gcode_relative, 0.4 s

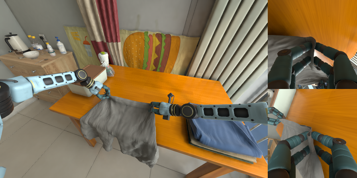R 535 -40 81, 44 70 -56, 28 -70 -66, 0, tips 19 -10 129, 19 4 127, -19 8 129, -19 -8 128. L 610 265 81, 28 -47 -84, 74 -44 50, 0, tips 18 9 129, 19 -7 128, -19 -9 130, -19 7 129. Base. Head 8 40. Camera 138 12 558, 76 11 -64, 14 -99 0

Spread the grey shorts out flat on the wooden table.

T1 G91 G1 X-1.2 Y0.3 Z0.8
T2 G91 G1 X-1.2 Y0.2 Z0.8
M100 (base) 8.4 -1.5 0.0
